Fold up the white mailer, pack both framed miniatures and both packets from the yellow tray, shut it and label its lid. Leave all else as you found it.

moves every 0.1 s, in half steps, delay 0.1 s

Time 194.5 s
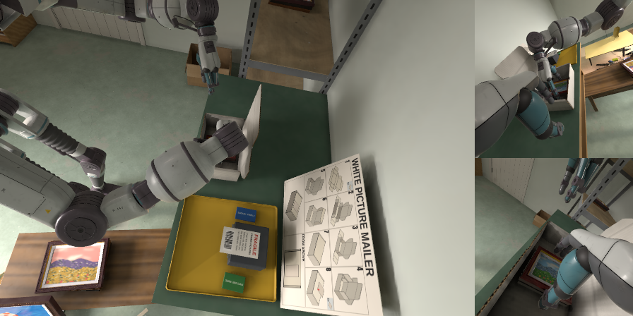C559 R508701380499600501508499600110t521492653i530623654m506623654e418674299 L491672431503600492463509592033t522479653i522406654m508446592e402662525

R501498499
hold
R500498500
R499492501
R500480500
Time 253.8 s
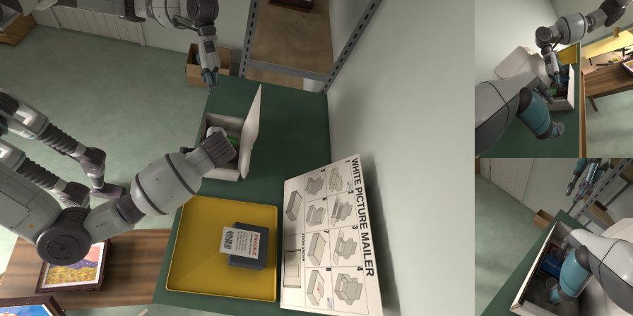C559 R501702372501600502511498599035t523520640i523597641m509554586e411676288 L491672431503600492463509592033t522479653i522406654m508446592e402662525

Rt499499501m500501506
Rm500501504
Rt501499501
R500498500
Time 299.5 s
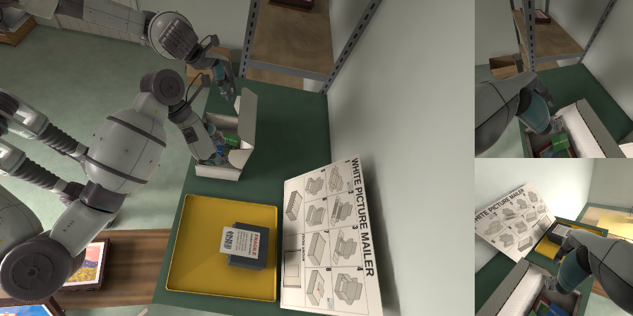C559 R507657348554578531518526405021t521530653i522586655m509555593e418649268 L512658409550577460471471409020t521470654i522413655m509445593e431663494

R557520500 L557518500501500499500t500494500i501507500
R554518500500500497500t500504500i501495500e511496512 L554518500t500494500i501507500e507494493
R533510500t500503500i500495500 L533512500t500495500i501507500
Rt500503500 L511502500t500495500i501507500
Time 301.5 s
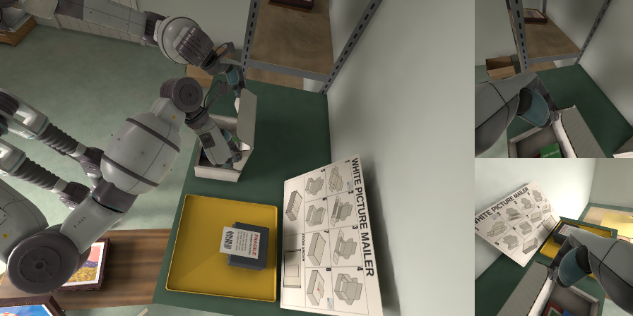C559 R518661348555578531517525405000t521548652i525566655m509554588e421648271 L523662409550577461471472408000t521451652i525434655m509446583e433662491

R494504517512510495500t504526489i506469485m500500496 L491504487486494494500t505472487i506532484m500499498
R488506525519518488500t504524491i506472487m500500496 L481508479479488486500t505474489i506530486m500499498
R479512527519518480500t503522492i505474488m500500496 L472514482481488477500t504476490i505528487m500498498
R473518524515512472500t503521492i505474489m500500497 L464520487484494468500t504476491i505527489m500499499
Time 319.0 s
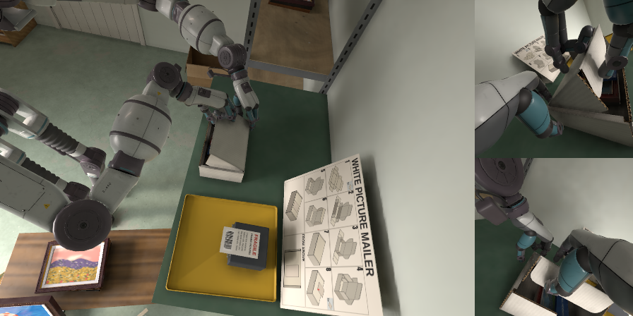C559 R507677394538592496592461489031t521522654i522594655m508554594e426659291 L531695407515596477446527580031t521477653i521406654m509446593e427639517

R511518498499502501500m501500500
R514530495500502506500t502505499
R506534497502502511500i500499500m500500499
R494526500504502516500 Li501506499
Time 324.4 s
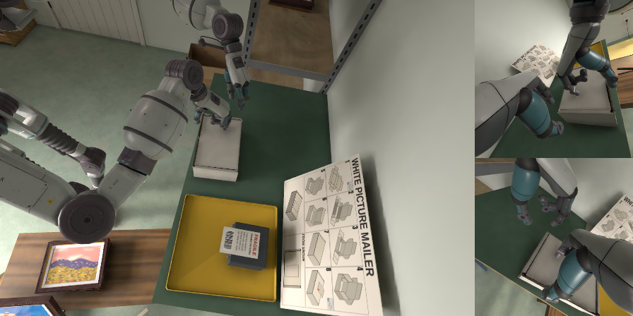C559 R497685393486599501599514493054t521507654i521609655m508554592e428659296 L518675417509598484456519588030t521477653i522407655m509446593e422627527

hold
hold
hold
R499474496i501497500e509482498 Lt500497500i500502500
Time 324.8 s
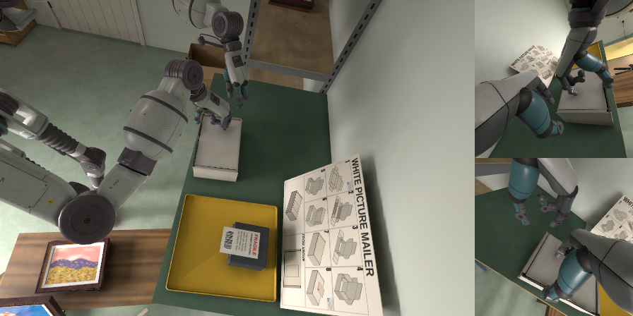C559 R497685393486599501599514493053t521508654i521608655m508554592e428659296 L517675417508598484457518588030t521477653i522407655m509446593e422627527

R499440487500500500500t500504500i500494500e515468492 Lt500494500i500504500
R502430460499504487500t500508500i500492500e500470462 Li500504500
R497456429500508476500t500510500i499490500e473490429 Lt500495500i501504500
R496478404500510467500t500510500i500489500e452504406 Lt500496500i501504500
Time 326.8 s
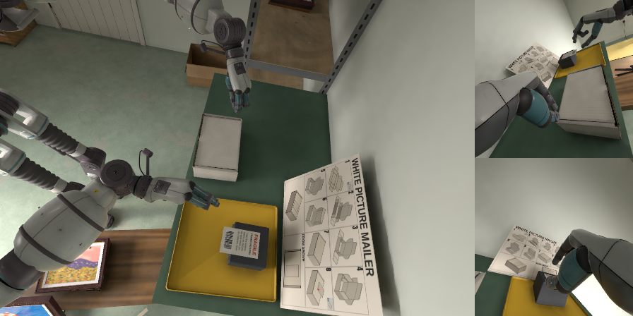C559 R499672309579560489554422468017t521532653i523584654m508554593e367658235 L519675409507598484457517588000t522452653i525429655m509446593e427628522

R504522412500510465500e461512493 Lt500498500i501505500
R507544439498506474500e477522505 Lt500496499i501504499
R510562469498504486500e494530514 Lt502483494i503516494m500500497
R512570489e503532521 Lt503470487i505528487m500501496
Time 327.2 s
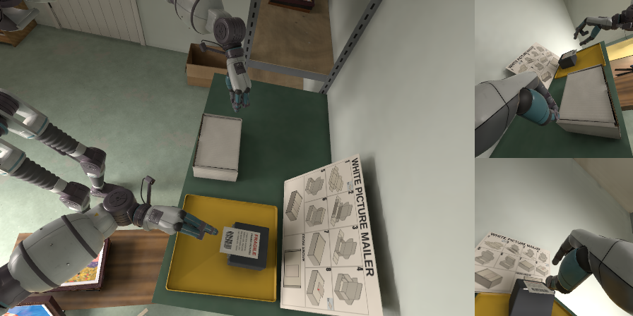C559 R500675292590541484533412466017t521532653i523584654m508554593e359659233 L519675409507598484457517588000t522450654i525433655m509446593e427628522

R510568496e505530520 Lt505462481i507536481m500501496
R506542500e505518514 Lm500500496
Lm500500496
R500500500 Lt506464482i507535481m500500496
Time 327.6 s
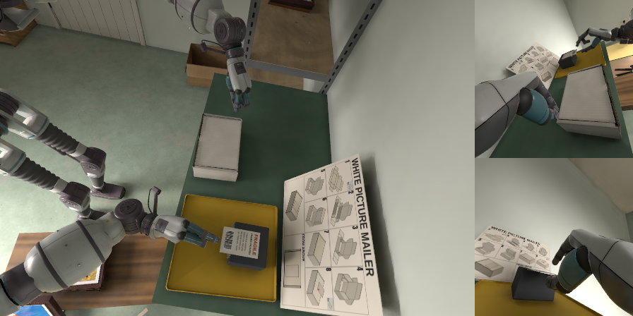C559 R502688291591538483531411466017t521532653i523584654m508554593e360665237 L519675409507598484457517588000t520447653i525435655m509446588e427628522

Lm500500496
Lm500500496
Lm500500496
R511502498501500499500t500504500i500499501 Lm500499497
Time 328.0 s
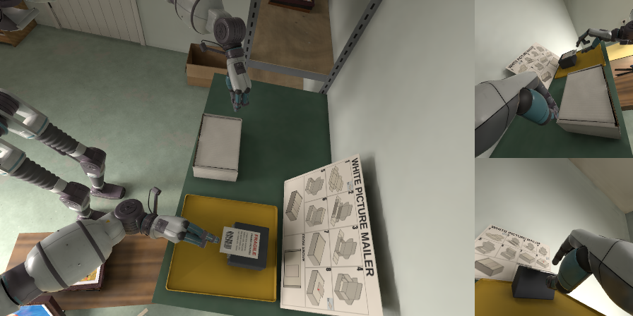C559 R502688291591538483531411466017t521532653i523584654m508554593e360665237 L519675409507598484457517588000t520447653i525435655m509446583e427628522

R530506497t500506500i500497501 Lm500499498
R543506496i500496500 Lm500499498
R544504495t500505500i501493500 Lm500499498
R533502494t500504500i501494500 Lm500499499
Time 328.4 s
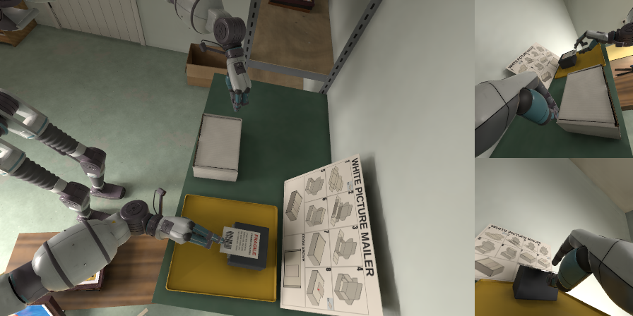C559 R507689290591538483530411465011t522537653i523582655m508554593e363667239 L519675409507598484457517588000t520447653i525435655m509445580e427628522

R516502496t500504500i501495500
Rt500504500i501494500
Rt500504500i501494500
Rt499504500i500494500
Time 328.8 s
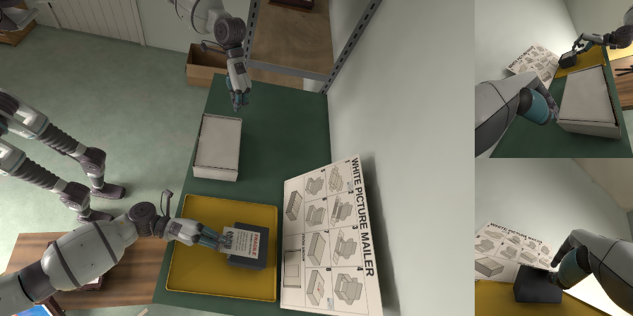C559 R511689289591538483530411465003t522541653i524575655m508554593e365668241 L519675409507598484457517588000t520447653i525435655m509444579e427628522

Rt499505500i500494500
Rt500505500i501494500
Rt500505500
Rt500501499
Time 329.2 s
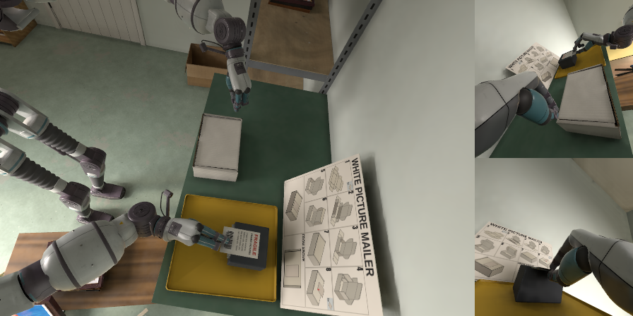C559 R511689289591538483530411465000t521547653i525568656m508554593e365668241 L519675409507598484457517588000t520447653i525435655m509444579e427628522

Rt501514495i502484494m500500498
Rt503527488i505471486m500499496
Rt505537482i508462479
Ri508463480m500500496
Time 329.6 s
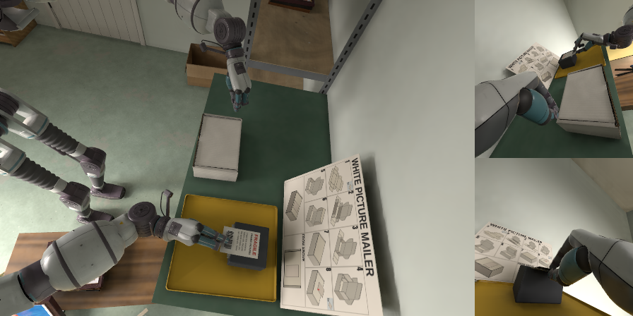C559 R511689289591538483530411465000t521549653i525566655m508554591e365667241 L519675409507598484457517588000t520447653i525435655m509444579e427628522

R499496501t504529487i506468484m500500496
R501480501t503524490i505472487m500500496e506486492
R506464500t503521492i504475489m500500496
R506452500t503519493i504478490m500500496
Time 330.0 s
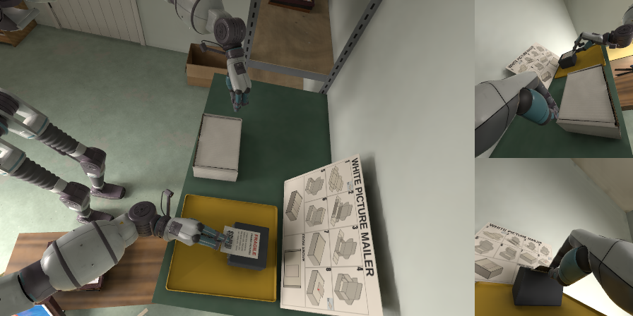C559 R512687289591538483530411465000t521551652i525565655m508554586e366667240 L519675409507598484457517588000t520447653i525435655m509444579e427628522

R506440500t502512496i502484494m500500496
R506426500t501505498i500491496m500500496e505472485
R505420514499498501500i501492497m500501497e512472486
R501426537t502505499e519482497
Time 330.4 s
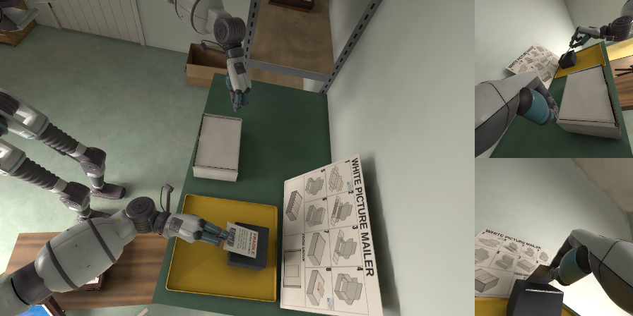C559 R513675289591538483530411465000t521550652i526565655m508554581e367663238 L519675409507598484457517588000t520447653i525435655m509444579e427628522

R494452565499496501500t502505499m500502499e524502511
R488474590497496500500e529520525
R481498604496496501500e532534535
R481502610496496498500t502506498e534538543
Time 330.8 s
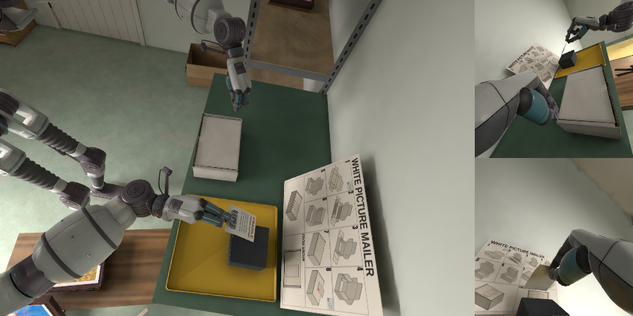C559 R512664301591538484532411467000t521550652i525565655m508556579e371662239 L519675409507598484457517588000t520447653i525435655m509444579e427628522

R482504608497494500500i501492498e535538544
R481504607497494500500t502505499e535538547
R481506607496494501500e536540551
R481502607e537536555
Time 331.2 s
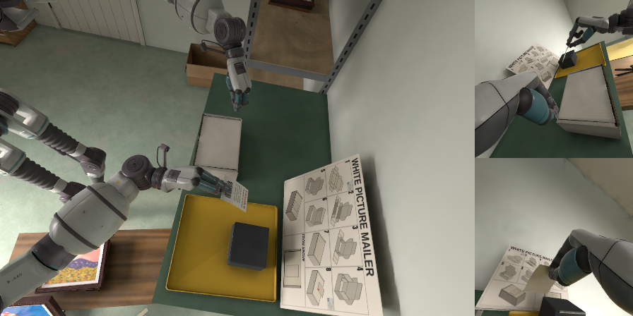C559 R508665323591538486533410470000t521549653i525565655m508556579e378670248 L519675409507598484457517588000t520447653i525435655m509444579e427628522

R480502608497496500500e537536558
R480504608497494500500e534536561
R482504608496494501500t503507498i501494498e534536564
R481502607496494501500e537532567
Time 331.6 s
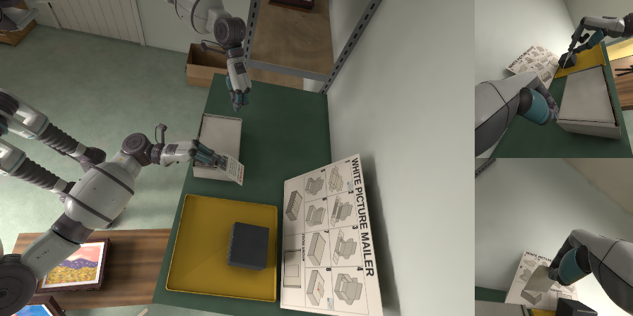C559 R504666345592538488534410474000t521548653i525564655m508556579e386677260 L519675409507598484457517588000t520447653i525435655m509444579e427628522

R480504608496494501500e535530568
R480504608497494500500e534530572
R485502584497496500500e526522558
R492502542
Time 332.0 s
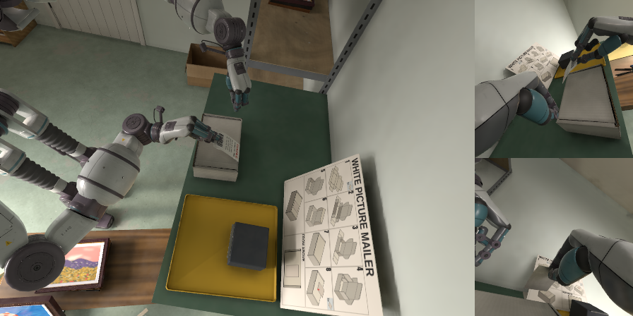C559 R500666370592538491535409478000t521548653i525563655m508556579e394685278 L519675409507598484457517588000t520447653i525435655m509444579e427628522

R500500508500498500500t503509497
Rt503508497i501495498
R500500497
R499508501i501496498 L500502492
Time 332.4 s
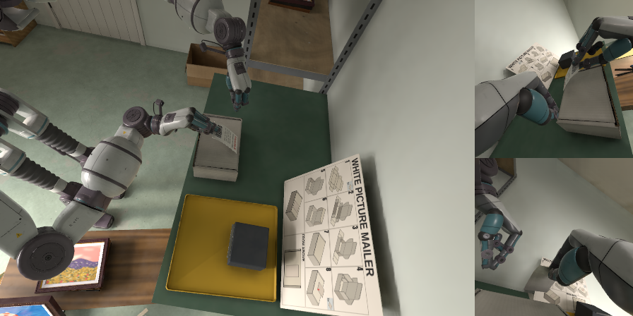C559 R500667373592538491535409478000t521548653i525563655m508556579e395685278 L519675409507598484457517588000t520447653i525435655m509444579e427628522

R497520503503502500500i500497499 L500504473
R496528504506502500500 L499508457
R494532503507502499500 L501508450
R493530501506502497500 L499508452
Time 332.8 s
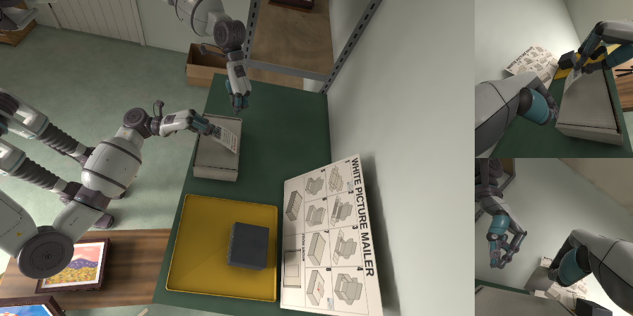C559 R499670373592538491535409476000t521547653i525562654m508556579e393687279 L519676405507598484457517588000t520447653i525435655m509444579e429629519

R489528502e490510504 L499506452e522502474
R486528502e492506500 L498508453e522500474
R483528502e489506500 L501506453
R487524501 L499508452
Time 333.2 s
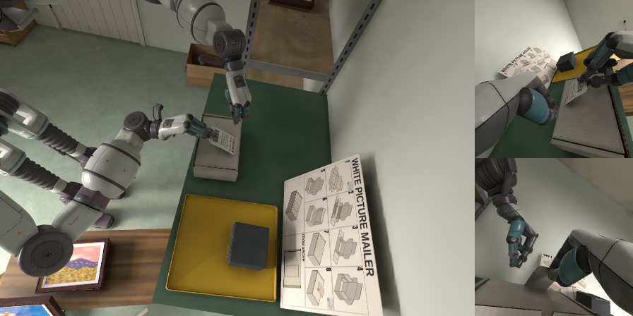C559 R497676374592537491534410474000t521547653i525562654m508556579e391689280 L519677395507599484457517588000t520447653i525435655m509444579e433630514

L501506453
L496510452
R500500500 L495514450
L494516449
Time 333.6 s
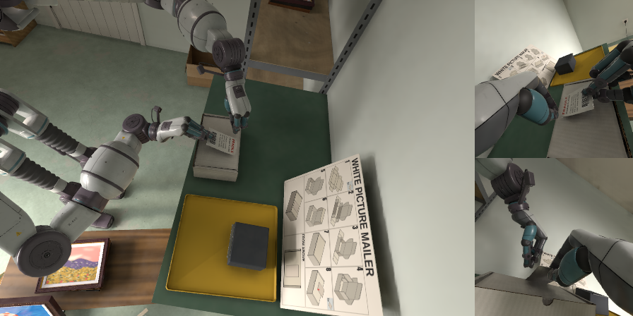C559 R495679374592537491534410474000t521547653i525562654m508556579e389690280 L519679385507598484457517588000t520447653i525435655m509444579e438631508

L492520453
L492522464
L491526481
L492526491
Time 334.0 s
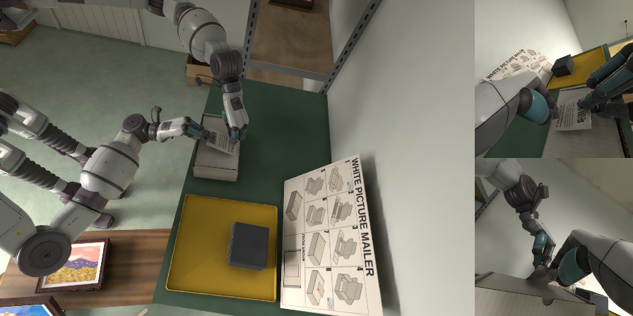C559 R495679374592537491534410474000t521547653i525562654m508556579e389690280 L517683375507599484457517588000t520447653i525435655m509444579e441634502

L490526495e499506499
L494520497
L499510499
Rt503512496i500496498
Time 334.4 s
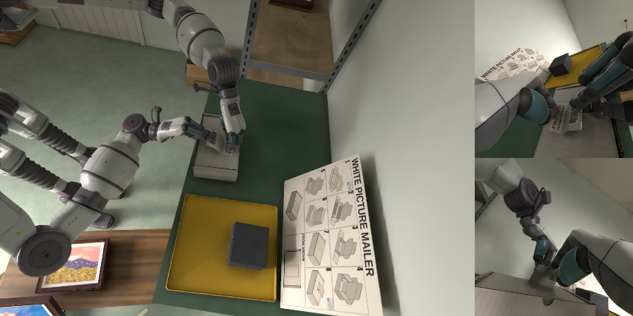C559 R495679374592537491534410474000t521547653i525562654m508556579e389690280 L516687374508598484457518588000t520447653i525434655m509444579e440636502

Rt503514496i501494498
Rt504515495i502492497
Rt502508498i501496499 L500510500
Rt500499500i500501500 L501514499
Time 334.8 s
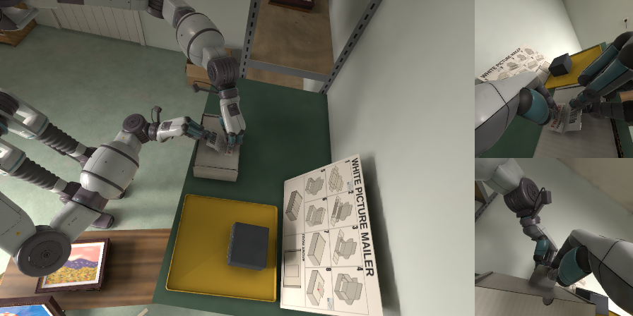C559 R495679374592537491534410474000t521547653i526562654m508556579e389690280 L516687374508598484457518588000t520447652i525434655m509444579e440636502

L501516499
Rt500499500i499501500
Rt501500500i499503501
Rt501500499i499504501
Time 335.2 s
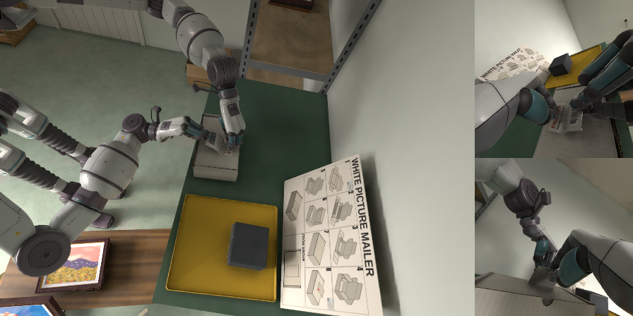C559 R495679374592537491534410474000t521544653i526561654m508556579e389690280 L516687374508598484457518588000t520446652i525434655m509444579e440636501

Rt501496500i499508502m500500501
Rt501491500i498516502m500499506
Rt501488500i498515501m500500507
Rt502489500m500500507
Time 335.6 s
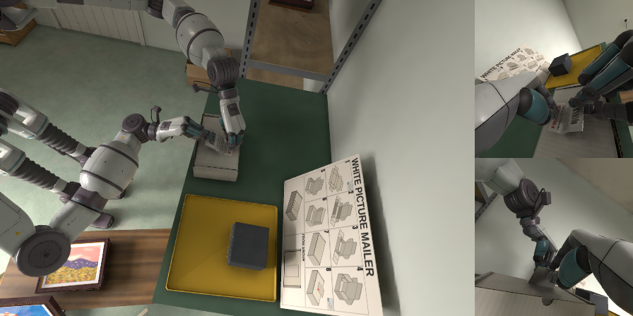C559 R495679374592537491534410474000t520541653i525567656m508556580e389690280 L516687374508598484457518588000t520446652i525434655m509444579e440636501

R496504501496498501500m500500507
R482510501489494502500t503496500i500501499m500500503
R470514503483490502500m500500503
R466514501479488500500t501502500m500500502
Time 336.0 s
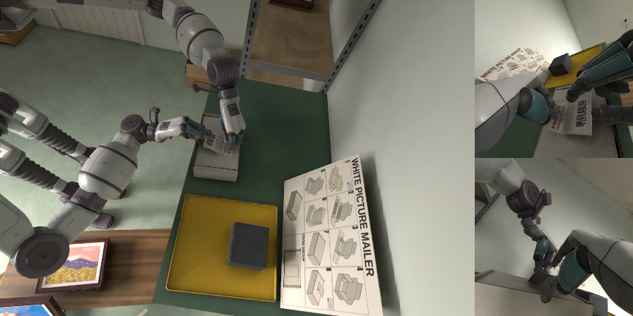C559 R493679374592538492535409478016t521530653i523577655m508555589e388690279 L516687374508598484457518588000t520446652i525434655m509444579e440636501

R463514498479490500500t500505501e487484463
R459514500480490502500t499506501m500500502e486484464
R455522504486492502500t499506500m500499502e483494475
R453530511t499505500e476508492
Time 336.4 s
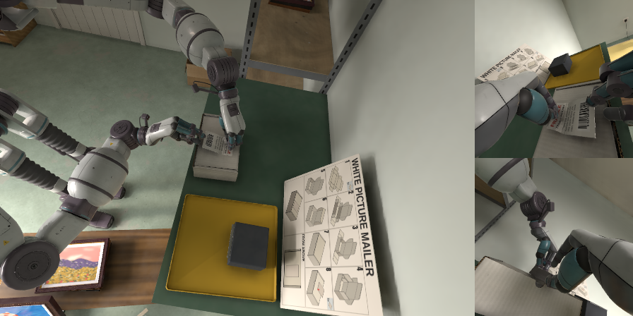C559 R485682374593537493537407494012t522534654i524576655m509555591e385687272 L516687374508598484457518588000t520446652i525434655m509444579e440636501

R464544514e478520509
R484556521t500503500e486524521
R503560519e496520525
R514554515t500501500e499514523
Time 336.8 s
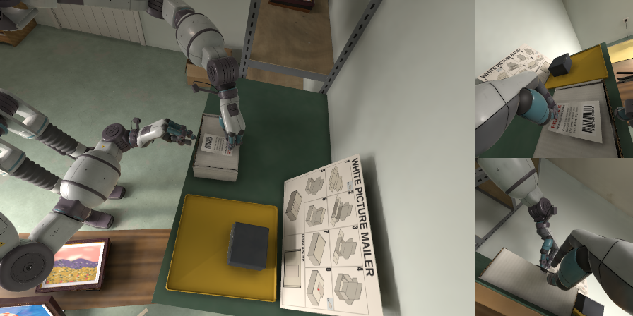C559 R477690377593537494537407497006t521539654i524576655m509554593e381690272 L515687374508598484457518588000t520446652i525434655m509444579e441636501

R512536508
R507518505
hold
hold
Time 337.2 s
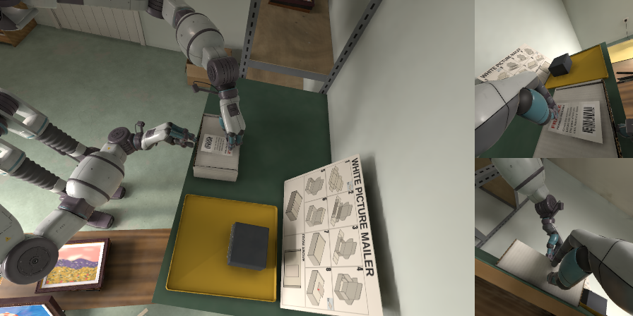C559 R478697380593537494537407497006t521540654i523578655m509554593e381692275 L516687374508598484457518588000t520446652i525434655m509444579e440636501

hold
Ri501497499 L504514499
Ri501496499 L508512500
L511510500
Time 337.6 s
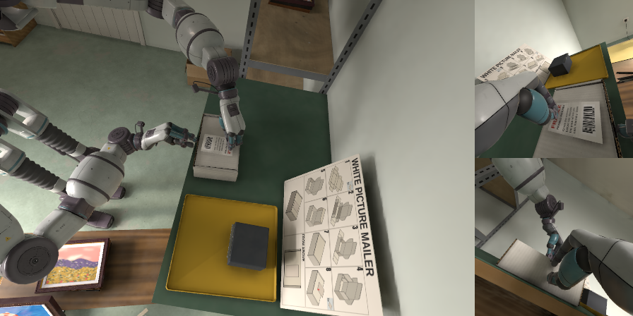C559 R478697380593537494537407497007t521540654i523579655m509554593e381692275 L516687374508598484457518588000t520446652i525434655m509444579e441636501

Ri501495499 L496508501
L477508502
Ri501494499 L463508504
R504504499 L457508504
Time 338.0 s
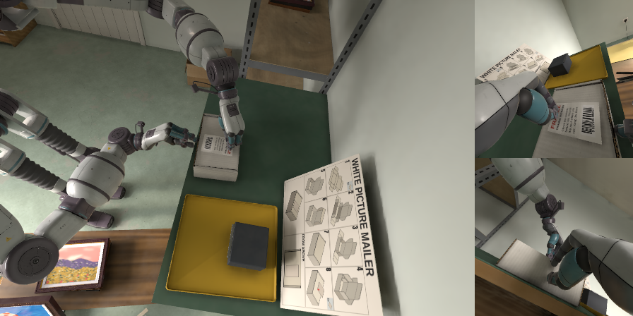C559 R479697380593537494537407497007t521540654i523579655m509554593e381692275 L514687374508598484457518588000t519446652i525434655m509444579e440636502

Ri501494498 L457508504
Ri501493498 L460508504
L459508505e488496519
L457506504
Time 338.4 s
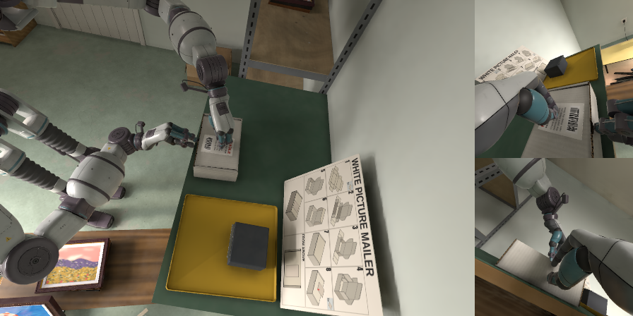C559 R479697380593537494537407497006t521540654i523578655m509554593e381692275 L506687375508598484457518588000t519446652i525434655m509444579e437637506

Ri501493498 L457506504
L459506502
Ri501492498 L459504502
L462504503
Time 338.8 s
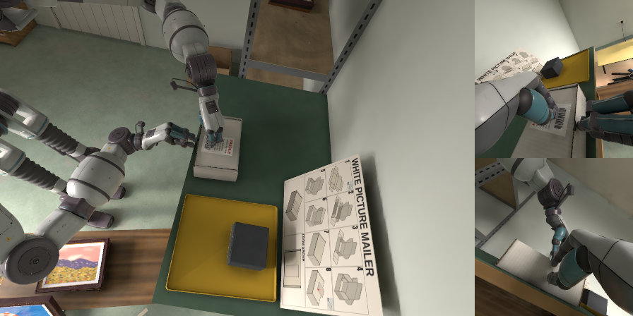C559 R479697380593537494537407497006t521540654i523578655m509554593e381692275 L498687375508598484457518588000t519446652i525434655m509444579e434636510

Ri501492498 L476504503
L491504502
Ri501491498
hold
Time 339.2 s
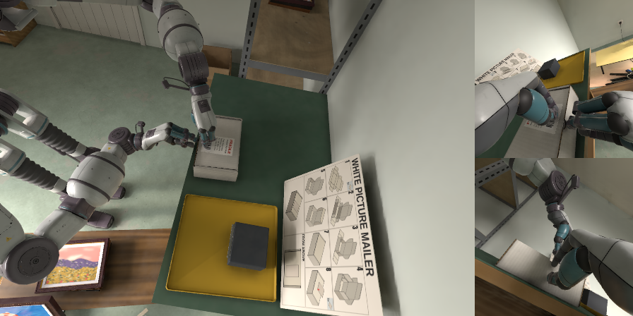C559 R479697380593537494536407497006t521540654i523577655m509554593e381692275 L492687376508598484457518588000t519446652i525434655m509444579e432637512

L503502500
L514492498
L531482496
L550482495
Ri501491498 L560494497
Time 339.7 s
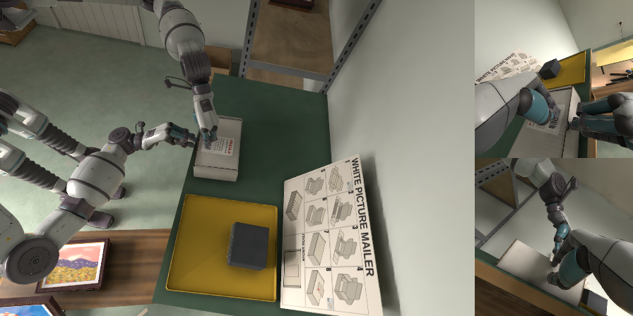C559 R479697380593537494536407497006t521540654i523577655m509554593e381692275 L495686375508598484457518588000t519446652i525434655m509444579e433636511

L560504497e521494475
L550510495
Ri501491497 L534516499
L516522499
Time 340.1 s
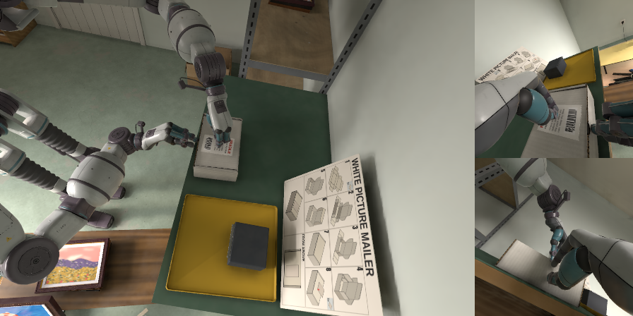C559 R479697380593536494536407497006t521540654i523577655m509554593e381692275 L506686374507598484457517589000t519446652i525434655m509444579e437635506

L496516501
Ri500499500 L480512502
Ri499506502 L469512501
Ri499507502 L463514501
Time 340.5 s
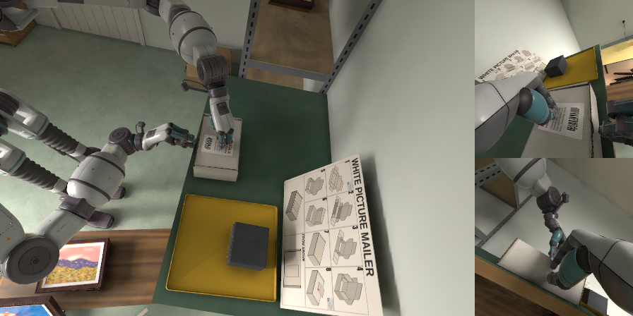C559 R479698380593537494537407497002t521540654i525569653m509554593e381692275 L507687375508598484457518588000t519445652i525434655m509444579e437636506

L464514503
L466514504
L466514504
L464512503
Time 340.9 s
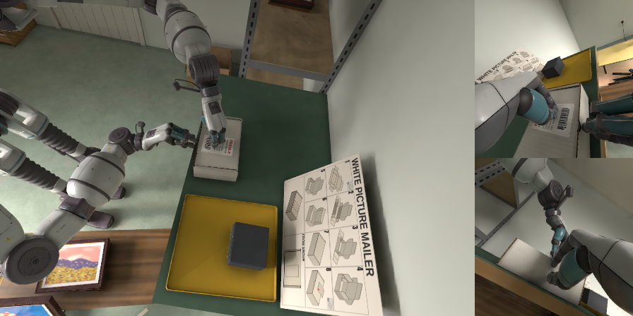C559 R479698379592537494537407497005t521540654i524575655m509554593e381692275 L500687375508598484457518588000t519445652i525434655m509444579e435637509

Ri500501500 L464514503
L467514503e491498511
Ri499502500 L477514502e494498508
hold
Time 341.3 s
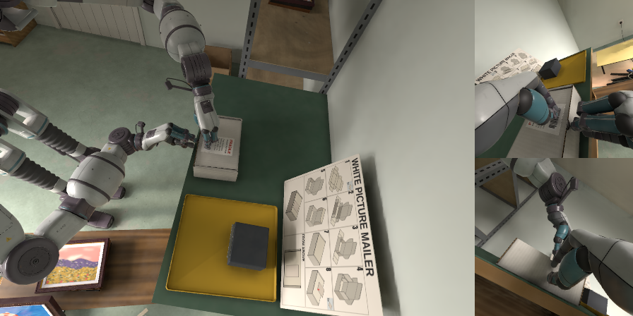C559 R479698379593537494537407497005t521540654i524575655m509554593e381692275 L494688375508598484457518588000t518445652i525434655m509444579e433637512

hold
hold
R490488498t500498500i499503501 L496484501t508467483i507535481
R482472498t500495500i499507501 L497456506t506481491i504522489m500501503
R480446493t500492500i499509500e502488485 L499434528t503510500i499495498m500500507
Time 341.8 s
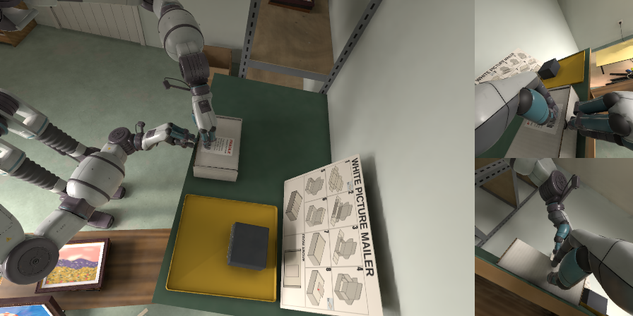C559 R478697379592538493537407497006t521540654i523577655m509554593e381692275 L493687376508598484457518588000t519446652i525434655m509444579e433636512

R489426488t500490500i499509500e511480482 L500438557t503523501i497479500m500503511
R496416487t500489500i499510500e514476479 L505450588t502526502i496475501m500501510
R498416483499500501500t500491500i499508500e512474478 L505462604t500523501i497478501m500500507
R503422465500498506500e509462459 L506468611m500500503
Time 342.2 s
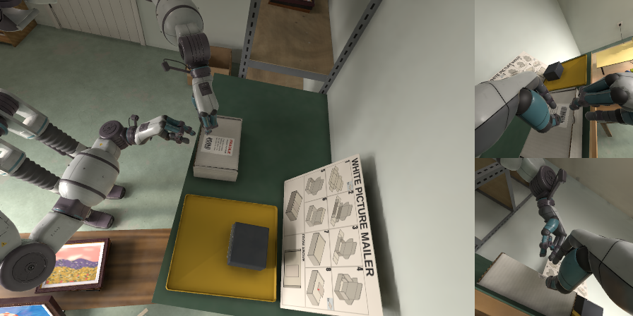C559 R476683377592538494537407497022t521529654i522588655m509554593e382689271 L493675386508598484457518588012t522465653i523417655m509447589e428629520

R504430442500496511500t500497500e499448436 L505470609m500499502
R506446418499492517500e484432412 L507468608
R507460401500490521500e471416397 L507468608
R509470394500490524500e460404391 L507468608
